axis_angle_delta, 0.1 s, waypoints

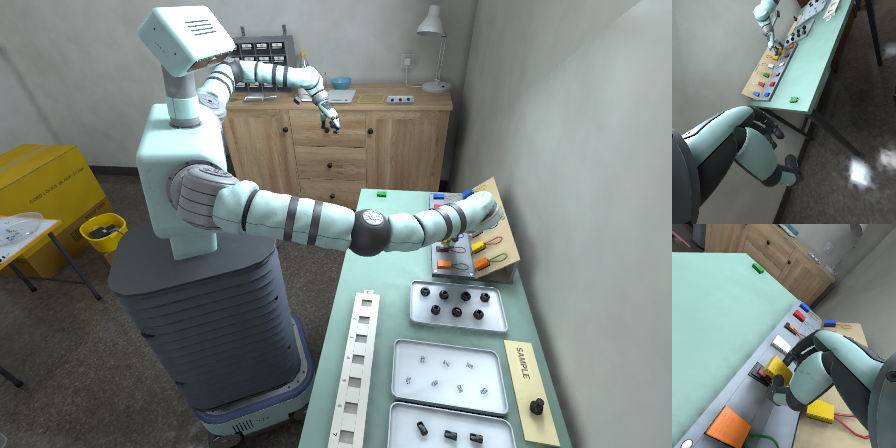R 647 -229 45, -15 5 -99, 49 87 -3, 8, tips 15 24 90, 15 53 92, 5 38 53. L 501 364 162, 0 0 -100, -50 86 0, 16, tips 14 -19 90, 14 -60 92, 5 -36 62. Base. Camera 164 -821 688, 21 76 -62, 95 -31 -6

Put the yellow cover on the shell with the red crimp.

right position: 0.0 0.0 0.0; rotation: 0.01 -0.19 -0.98 1.2; gripper: 0.0; thumb: 0.1 0.9 -0.5; index: 0.2 -1.0 -0.6; middle: 0.0 0.0 0.0
left position: 0.1 0.0 0.0; rotation: -0.96 -0.22 -0.19 0.4; gripper: 1.7; thumb: 0.1 0.0 0.1; index: 0.0 0.0 0.0; middle: 0.0 -0.1 0.0
base: 0.0 -0.1 0.1
